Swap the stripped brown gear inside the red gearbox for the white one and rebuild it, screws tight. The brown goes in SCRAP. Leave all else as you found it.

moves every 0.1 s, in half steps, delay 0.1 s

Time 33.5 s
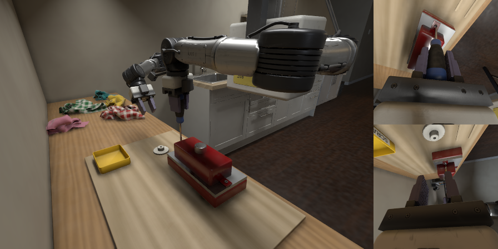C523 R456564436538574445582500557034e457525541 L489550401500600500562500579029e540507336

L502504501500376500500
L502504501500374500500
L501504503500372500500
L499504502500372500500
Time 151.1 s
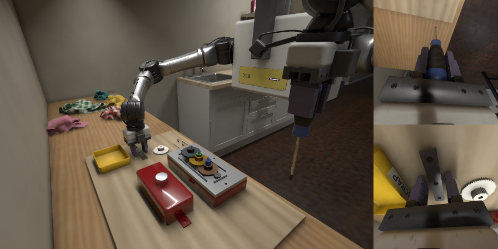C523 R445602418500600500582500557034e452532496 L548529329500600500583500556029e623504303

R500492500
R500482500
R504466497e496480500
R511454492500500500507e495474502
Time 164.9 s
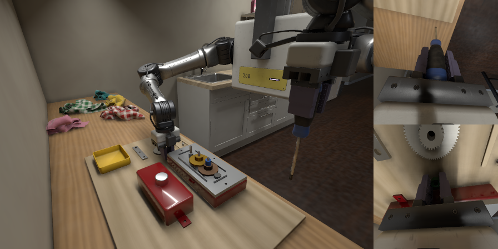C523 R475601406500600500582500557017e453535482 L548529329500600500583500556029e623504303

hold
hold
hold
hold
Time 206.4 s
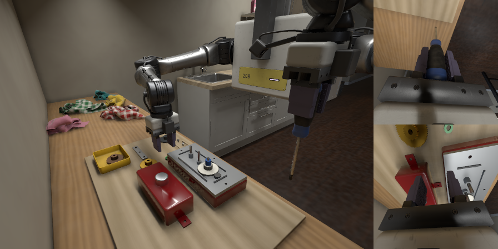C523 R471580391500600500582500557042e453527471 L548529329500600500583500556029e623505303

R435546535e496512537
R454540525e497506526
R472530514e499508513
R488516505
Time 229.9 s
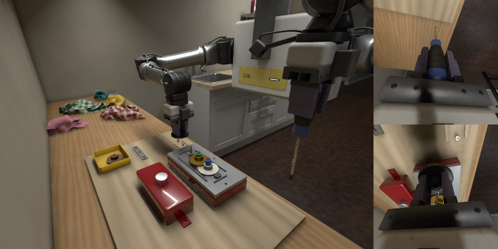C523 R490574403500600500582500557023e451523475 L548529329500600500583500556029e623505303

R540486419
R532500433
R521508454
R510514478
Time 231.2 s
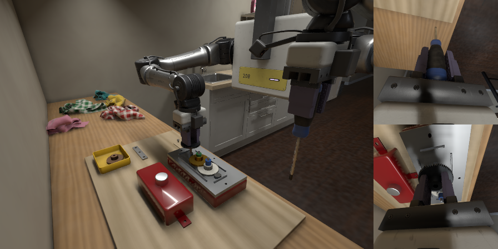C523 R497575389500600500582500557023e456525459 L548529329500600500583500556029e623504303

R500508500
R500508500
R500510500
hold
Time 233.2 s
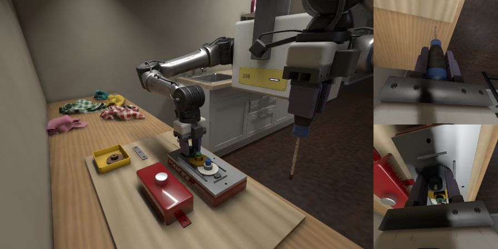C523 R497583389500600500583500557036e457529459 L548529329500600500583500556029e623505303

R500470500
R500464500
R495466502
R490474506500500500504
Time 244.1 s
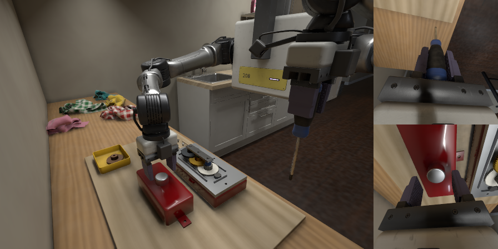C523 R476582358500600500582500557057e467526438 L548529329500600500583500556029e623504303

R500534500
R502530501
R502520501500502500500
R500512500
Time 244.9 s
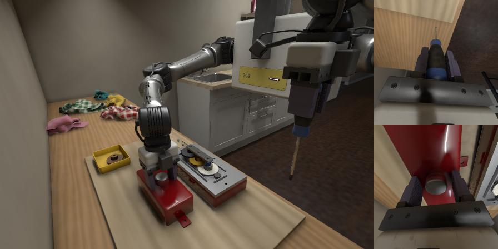C523 R476588358500600500583500556057e468530438 L548529329500600500583500556029e623504303

R500500500500500500460
R500500500500500500460
R500500500500500500460
R500500500500500500490
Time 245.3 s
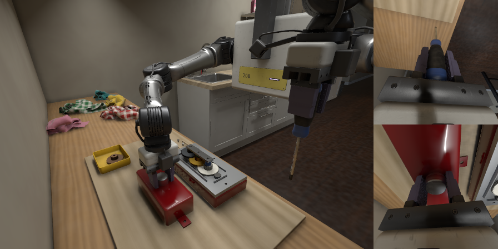C523 R476588358500600500583500556037e468530438 L548529329500600500583500556029e623504303

R500500500500500500490
R500500500500500500490
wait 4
R500496500
R500488500
R498472499
R499454497
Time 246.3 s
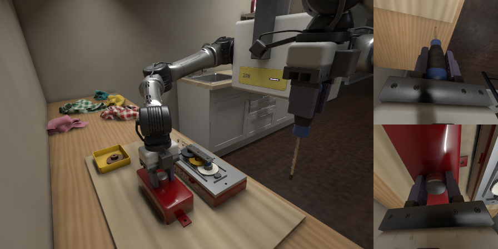C523 R476586358500600500583500556037e468529438 L548529329500600500583500556029e623504303

R499434497
R498424499
R498420499e491452500
R500422500e492452502
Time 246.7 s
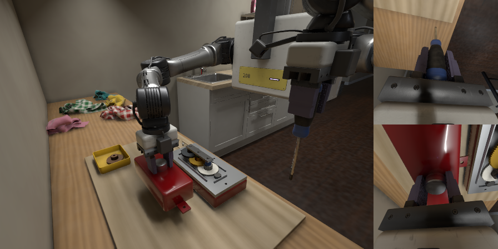C523 R476573358500600500583500556037e466522439 L548529329500600500583500556029e623504303

R507428504e493460505
R517440511e492468507
R536460522
R549476532502498501500
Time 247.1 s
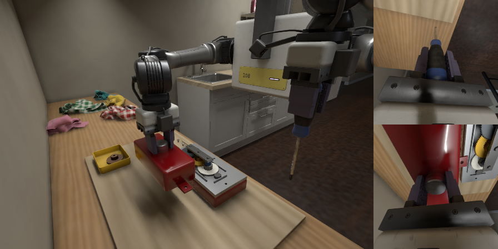C523 R480561360500600500583500556037e464515440 L548529329500600500583500556029e623505303

R560490540
R564496545
R568498547
R566498546
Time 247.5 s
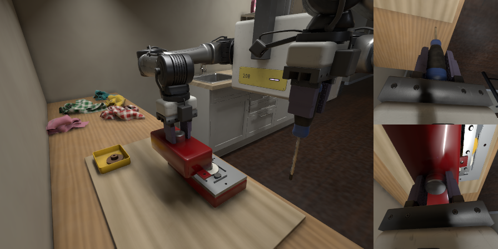C523 R492559369499600500582500557037e462515444 L548529329500600500583500556029e623504303

R564502542e494500511
R555506537
R542514528
R525522516
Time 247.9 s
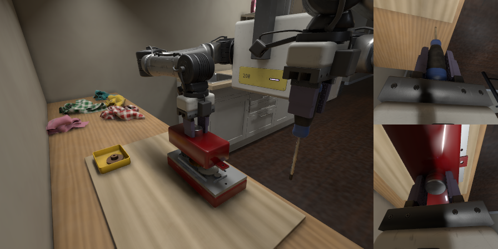C523 R504561377500600500582500557037e461516446 L548529329500600500583500556029e623504303

R512534507
R504540502
R500542500
R500534500
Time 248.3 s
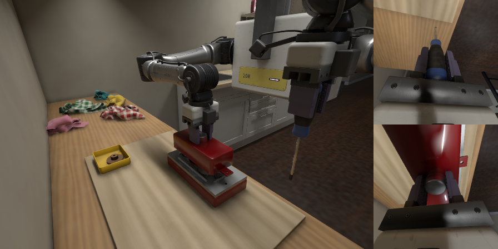C523 R505569378500600500582500557037e461521446 L548529329500600500583500556029e623504303

R500524500
R498512499
R499504497
hold
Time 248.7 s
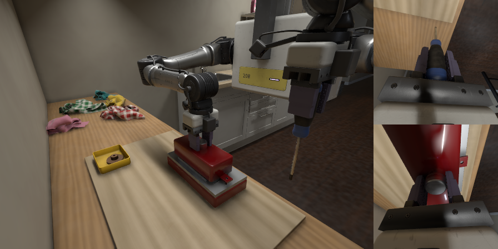C523 R505573378500600500582500557037e462524446 L548529329500600500583500556029e623504303

hold
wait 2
R497498501
hold
R497498501500502500500
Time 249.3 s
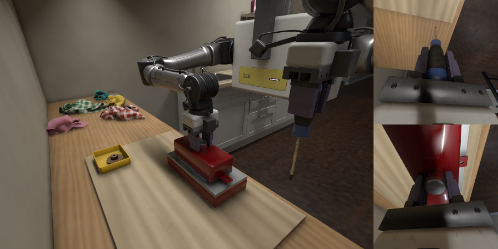C523 R505573378500600500582500557037e461524446 L548529329500600500583500556029e623504303

hold
R500502500
R500504500
R500506500
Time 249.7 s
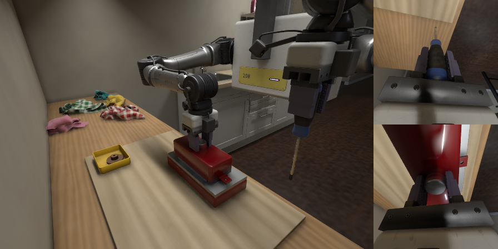C523 R505573378500600500583500556037e461524447 L548529329500600500583500556029e623504303

R500506500
R500506500
R500506500
R500506500
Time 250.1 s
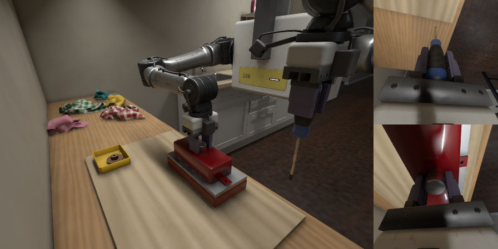C523 R505575378500600500583500556037e462525447 L548529329500600500583500556029e623504303

R500504500
R498502499
hold
hold
R500500500
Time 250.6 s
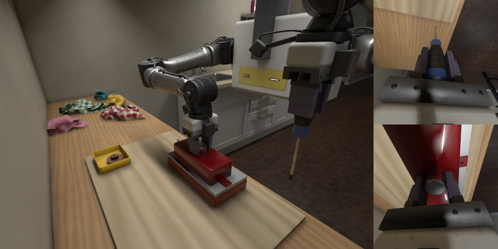C523 R505576378500600500583500556037e462526447 L548529329500600500583500556029e623504303

hold
hold
R500504500500500500517
hold
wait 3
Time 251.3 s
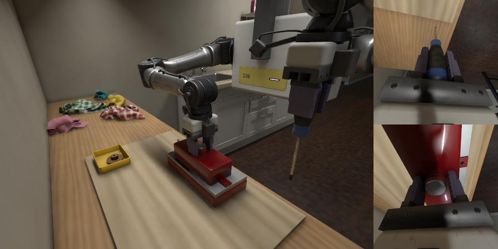C523 R505576378500600500583500556054e462526447 L548529329500600500583500556029e623504303

hold
R500494500
R500486500
R499474506
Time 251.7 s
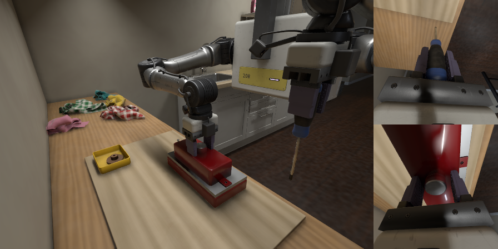C523 R505575378500600500583500556054e462525447 L548529329500600500583500556029e623504303

R496464516
R490466538500500500468
R484478562
R480494585e468492574
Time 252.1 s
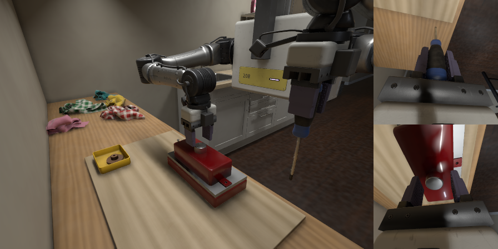C523 R503569385500600500583500556054e458522453 L548529329500600500583500556029e623504303

R480504599e467496589
R481514604e468500599
R481520604
R485534594
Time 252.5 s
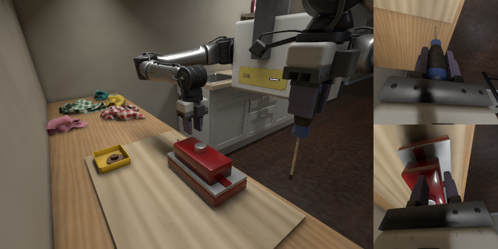C523 R499571406500600500583500556023e452522472 L548529329500600500583500556029e623504303

R486552579
R490570559
R493582542
R495576529
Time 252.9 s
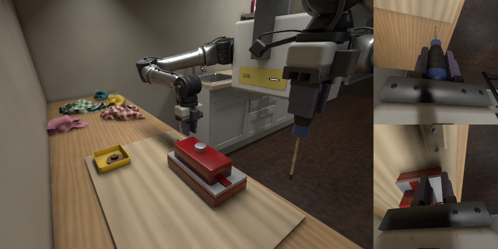C523 R497584419500600500583500556022e451529486 L548529329500600500583500556029e623504303

R495558518500498500500
R497532510
R498512504
hold
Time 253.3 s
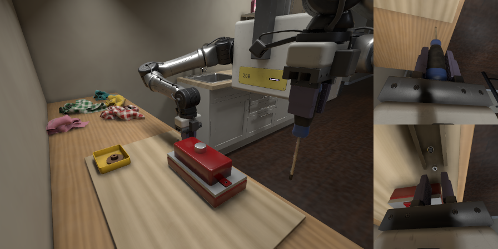C523 R496593422500600500582500557022e452534489 L548529329500600500583500556029e623504303

R500500500
hold
R500502500
R500506500
R500512500
R500516500
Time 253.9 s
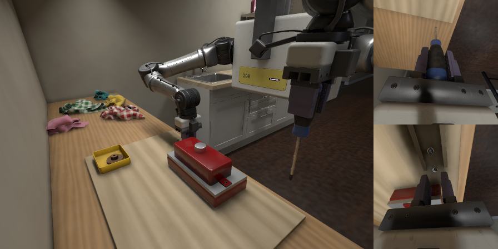C523 R496594422500600500582500557022e452534489 L548529329500600500583500556029e623504303

R500520500
R500520500
R500520500
R501518498
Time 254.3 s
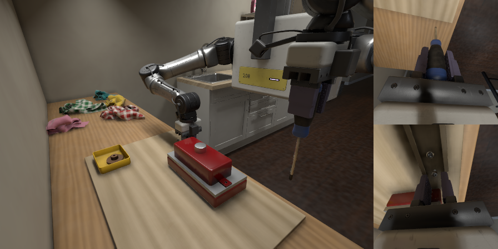C523 R496598422500600500582500557022e453537489 L548529329500600500583500556029e623504303

R501514498
R500510500
hold
R500502500
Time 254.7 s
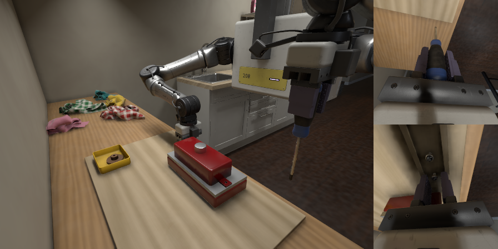C523 R496600422500600500582500557022e453538489 L548529329500600500583500556029e623504303

hold
R500500500500500500478
R500500500
hold
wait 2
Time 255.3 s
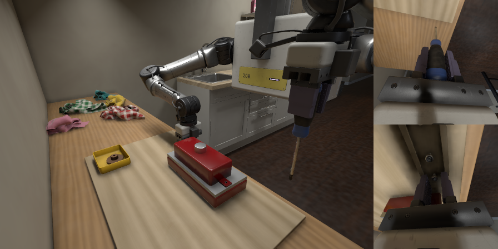C523 R496600422500600500582500557019e453538489 L548529329500600500583500556029e623504303

hold
hold
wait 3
R500496500
R500492500
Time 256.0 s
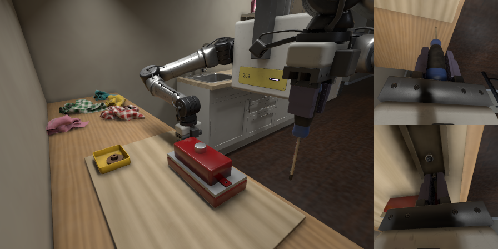C523 R496600422500600500582500557009e453538489 L548529329500600500583500556029e623504303

R500482500
R501470498
R509456496
R520446493e494472478
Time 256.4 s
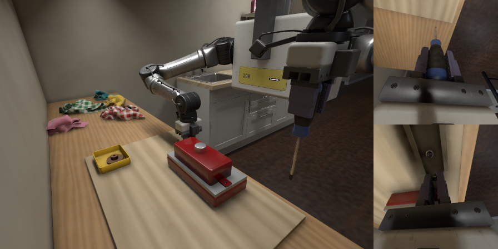C523 R497594421500600500582500557009e452535489 L548529329500600500583500556029e623504303

R536446476e496474454
R549452456
R560468433
R563482418
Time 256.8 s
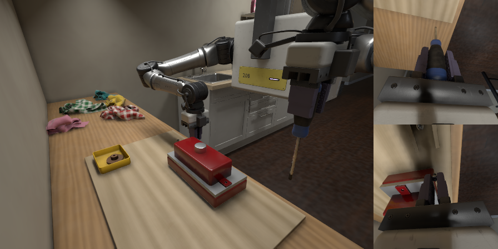C523 R506585413500600500582500557009e453532475 L548529329500600500583500556029e623504303

R565492408
R565494408
R565496408
R565494408
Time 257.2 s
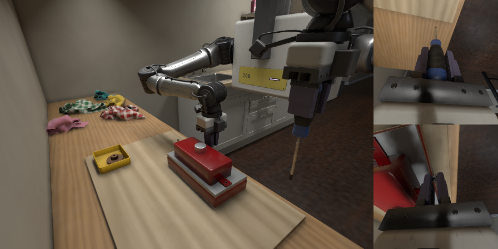C523 R519583395500600501582500557009e461534452 L548529329500600500583500556029e623504303

R563494407
R563494407e561496406
R565496408e564494412
R559494409e568494419
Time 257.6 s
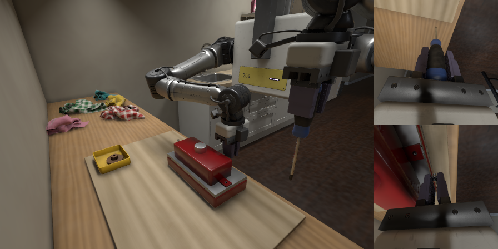C523 R533582376500600501582500557009e474534432 L548529329500600500583500556029e623504303

R537494416e557494438
R509494422e543492455
R466494433e518488480
R432496444e500488496
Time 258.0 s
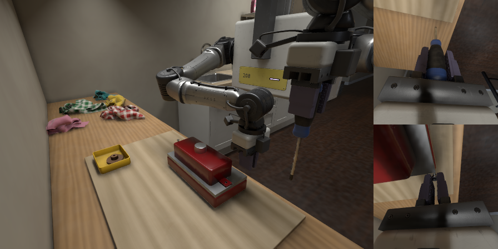C523 R536581359500600501582500557009e483532422 L548529329500600500583500556029e623504303

R423500457e491490504
R437506470e489492508
R464510482e495498504
R483514493
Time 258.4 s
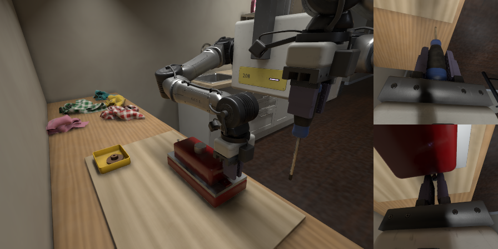C523 R523582353500600500582500557009e482531423 L548529329500600500583500556029e623504303

R495516497
R498518499
R500518500
R500516500
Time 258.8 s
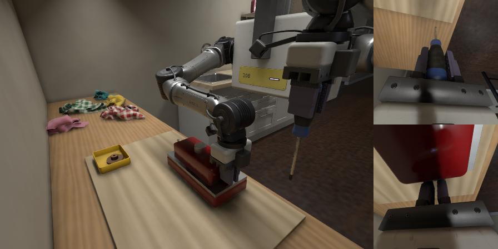C523 R522585352500600500582500557009e482533423 L548529329500600500583500556029e623504303

R500512500
R500508500
hold
hold
